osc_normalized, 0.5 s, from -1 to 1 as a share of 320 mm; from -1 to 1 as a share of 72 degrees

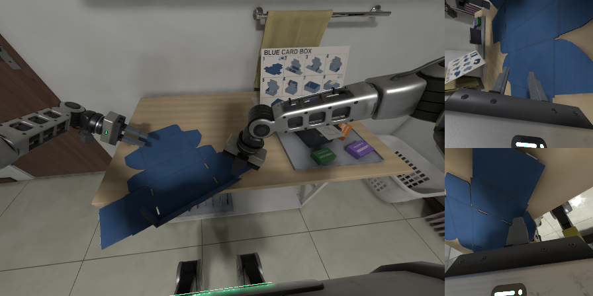R 383 -74 54, 1 23 -97, -47 -86 -21, 0. L 536 248 76, -5 -82 -57, 0 57 -82, 39. Base. Head -6 49. Camera 118 -8 476, 66 -7 -75, -10 -100 0

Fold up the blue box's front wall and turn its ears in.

[-0.049, 0.026, 0.099, 0.054, -0.086, -0.188, 0.31, 0.000, 0.000, 0.000, 0.000, 0.000, 0.000, 0.29, 0.000, 0.000, 0.000, 0.000, 0.000]
